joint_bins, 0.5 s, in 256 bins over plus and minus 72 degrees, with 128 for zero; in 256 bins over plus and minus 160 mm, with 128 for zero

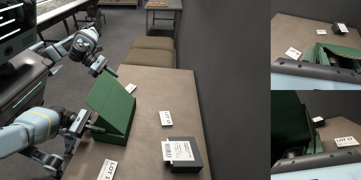R joints 150 14 -127 128 -158 94 130, 560 -66 106, 98 0 -20, 0 -100 0, 2. L joints 147 48 -92 130 58 -82 81, 548 173 198, 81 -4 -59, -6 -100 -2, 22. Torso joints 276. Base. Camera 771 -350 625, -16 72 -68, 98 20 -3

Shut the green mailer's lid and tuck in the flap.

128 128 128 128 128 128 128 8 135 128 131 102 161 141 67 52 128 128 128 128
